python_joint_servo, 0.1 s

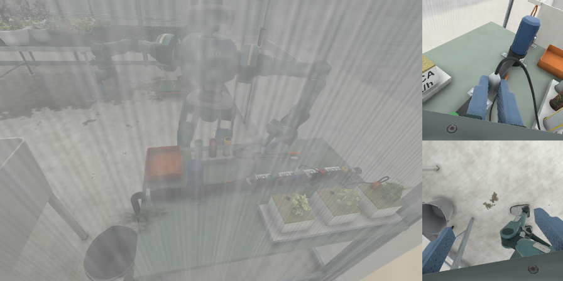R joints 97 129 -92 126 -91 96 -93, 170 -519 130, 0 0 -100, -100 0 0, 110. L joints 70 96 -86 117 138 -17 120, 465 342 164, 73 -54 -43, -60 -80 -2, 14. Torso joints 354. Base. Camera 1053 250 644, -76 -15 -63, -24 97 6
right.servo_j([1.701, 2.248, -1.598, 2.194, -1.593, 1.679, -1.624])
right.gripper.move(0.110)
left.servo_j([1.216, 1.680, -1.505, 2.036, 2.403, -0.300, 2.097])
left.gripper.move(0.014)
torso.move(0.354)
base.move(0.000, 0.000, 0.000)

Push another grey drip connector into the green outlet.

left.servo_j([1.324, 1.715, -1.748, 2.141, 2.388, 0.097, 2.129])
left.gripper.move(0.000)
